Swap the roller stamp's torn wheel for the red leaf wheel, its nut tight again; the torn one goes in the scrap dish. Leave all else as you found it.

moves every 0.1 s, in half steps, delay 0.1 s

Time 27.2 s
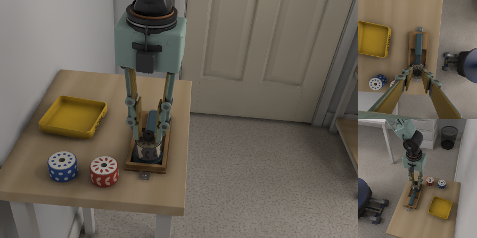C537 R494631414500600500598500480035e562451407

R500500500500586500500
R500500500500586500500
R500500500500584500500
R500500500500578500477
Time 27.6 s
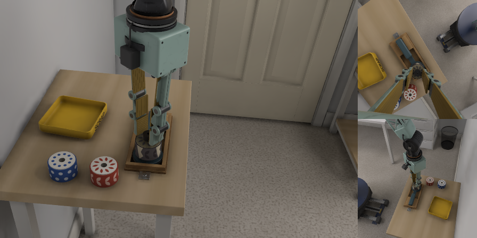C537 R494631414500600500567500426035e562451408

R500500500500552500500
R500500500500522500500
hold
hold
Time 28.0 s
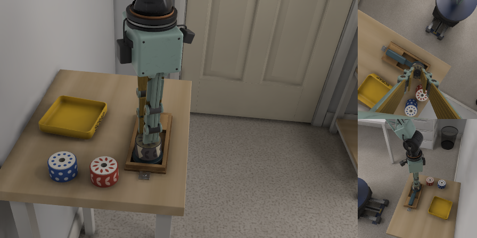C537 R494631414500600500534500406024e562451408

R500500500500500500500
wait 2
R500500500500466500500
R500500500500430500500
R500500500500414500500
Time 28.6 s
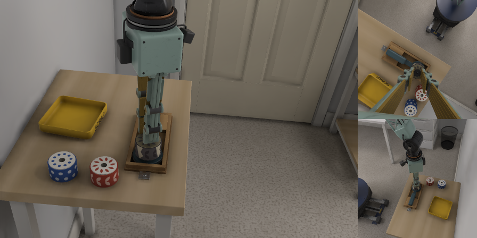C537 R494631414500600500541500409024e562451408

R500500500500414500500
R500500500500414500500
R500500500500414500500
R500500500500416500500
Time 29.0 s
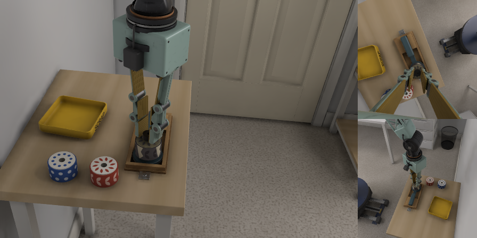C537 R494631414500600500587500451024e562451408

R500500500500416500500
R500500500500414500500
R500500500500414500500
R500500500500416500500
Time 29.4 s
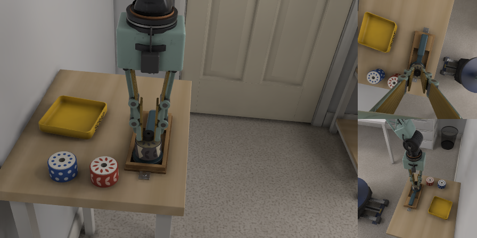C537 R494631414500600500598500519024e562451407

R500500500500414500500
R500500500500414500500
R500500500500414500500
R500500500500414500500
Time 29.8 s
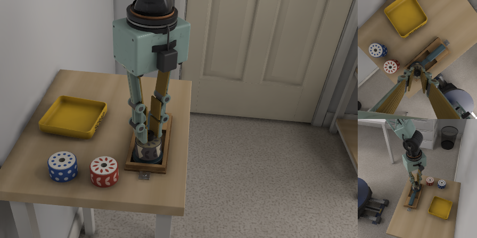C537 R494631414500600500574500567024e562451407

R500500500500414500500
R500500500500416500500
R500500500500416500500
R500500500500414500500
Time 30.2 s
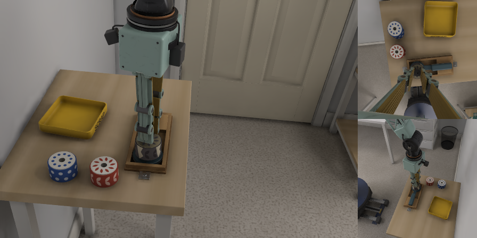C537 R494631414500600500521500598024e562451407

R500500500500414500500
R500500500500414500500
R500500500500414500500
R500500500500414500500
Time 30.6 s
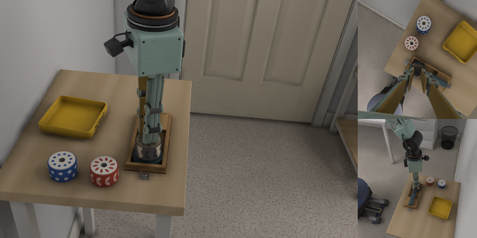C537 R494631414500600500453500588024e562451408

R500500500500416500500
R500500500500416500500
R500500500500414500500
R500500500500414500500
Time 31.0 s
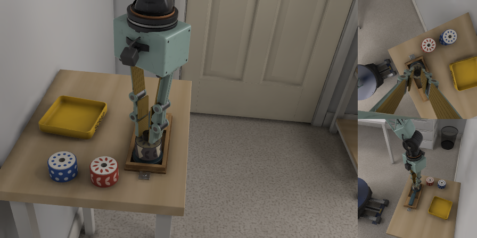C537 R494631414500600500414500551024e562451408

R500500500500414500500
R500500500500414500500
R500500500500414500500
R500500500500414500500
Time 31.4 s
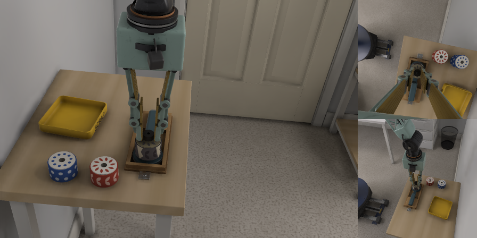C537 R494631414500600500400500491024e562451408

R500500500500414500500
R500500500500416500500
R500500500500416500500
R500500500500432500511
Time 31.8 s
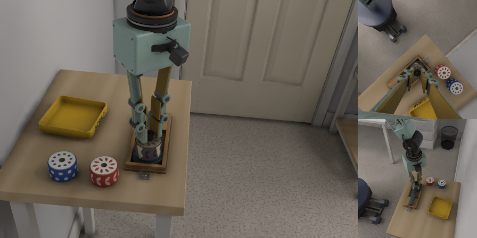C537 R494631414500600500424500435024e562451408

R500500500500462500500
R500500500500506500500
R500500500500550500500
R500500500500578500500
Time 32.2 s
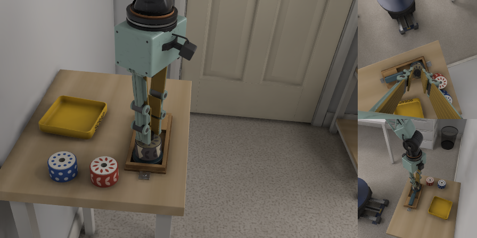C537 R494631414500600500446500416033e562451408

R500500500500586500500
R500500500500586500500
R500500500500586500500
R500500500500586500500
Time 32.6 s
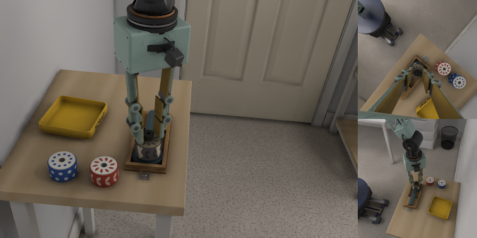C537 R494631414500600500405500468035e562451408

R500500500500586500500
R500500500500584500500
R500500500500584500500
R500500500500586500500
